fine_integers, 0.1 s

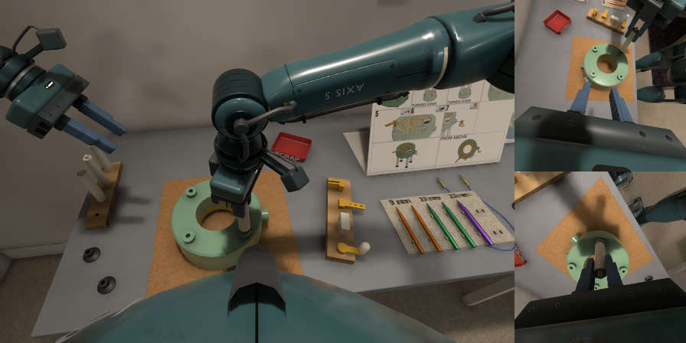R 354 26 180, 2 3 -100, -94 34 -1, 19. L 438 250 263, -2 -64 -77, -100 1 1, 35. Base. Head 0 49. Camera 107 0 551, 66 0 -75, 0 -100 0
35376,2623,17960,-17857,25416,254,1905,43764,25043,26348,18122,-18168,6407,3538,0,0,0,-14,8537

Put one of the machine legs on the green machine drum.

35380,2623,17832,-13697,27855,163,926,43763,25047,26344,18128,-18185,6402,3538,2,-5,0,-13,8531
